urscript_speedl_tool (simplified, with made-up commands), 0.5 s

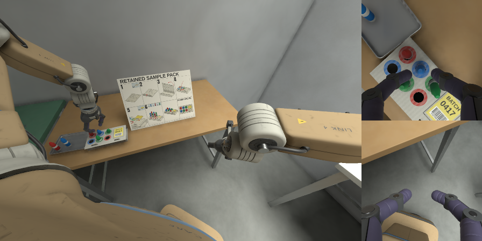R 171 444 280, 10 84 53, 99 -1 -17, 28, tips 0 -23 146, 0 22 146. L -445 478 425, -31 94 13, 38 0 93, 27, tips 0 22 147, 0 -22 147. Base. Camera 570, 0 71 70, 100 0 0

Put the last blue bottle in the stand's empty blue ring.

right: speedl(in_tool([0.000, -0.001, 0.000, 0.00, 0.00, 0.00]), a=5)
right: rq_move(197)
right: set_thumb([0.000, 0.000, 0.000])
right: set_index([0.000, 0.000, 0.000])
left: speedl(in_tool([0.163, -0.156, 0.042, -0.06, -0.01, 0.17]), a=5)
left: rq_move(200)
left: set_thumb([0.000, 0.000, 0.000])
left: set_index([0.000, 0.000, 0.000])
set_base([0.000, 0.000, 0.000])
